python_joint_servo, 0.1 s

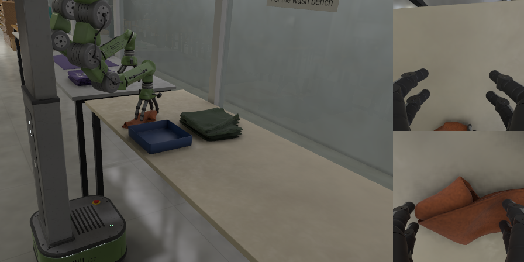R joints -27 -21 50 69 138 122 -44, 404 -30 831, 0 0 -100, -87 -48 0, 126, tips 18 -74 147, 18 74 146, -18 74 147, -18 -74 147. L joints 12 -25 67 73 116 153 -81, 433 273 948, 0 0 -100, 100 -9 0, 91, tips 18 54 146, 18 -53 146, -18 -54 147, -18 53 146. Torso joints 773. Base. Camera -368 -1621 1459, 53 76 -38, 83 -55 6
right.servo_j([-0.476, -0.358, 0.875, 1.202, 2.413, 2.126, -0.762])
right.gripper.move(0.126)
right.move_thumb(0.018, -0.074, 0.147)
right.move_index(0.018, 0.074, 0.146)
right.move_middle(-0.018, 0.074, 0.147)
right.move_ring(-0.018, -0.074, 0.147)
left.servo_j([0.213, -0.442, 1.173, 1.271, 2.023, 2.668, -1.420])
left.gripper.move(0.091)
left.move_thumb(0.018, 0.054, 0.146)
left.move_index(0.018, -0.053, 0.146)
left.move_middle(-0.018, -0.054, 0.147)
left.move_ring(-0.018, 0.053, 0.146)
torso.move(0.773)
base.move(0.000, 0.000, 0.000)

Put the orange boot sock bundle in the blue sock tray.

right.servo_j([-0.477, -0.349, 0.841, 1.200, 2.440, 2.080, -0.733])
right.move_thumb(0.018, -0.073, 0.147)
right.move_index(0.018, 0.074, 0.147)
left.move_thumb(0.018, 0.053, 0.146)
left.move_index(0.018, -0.054, 0.146)
left.move_ring(-0.018, 0.054, 0.146)
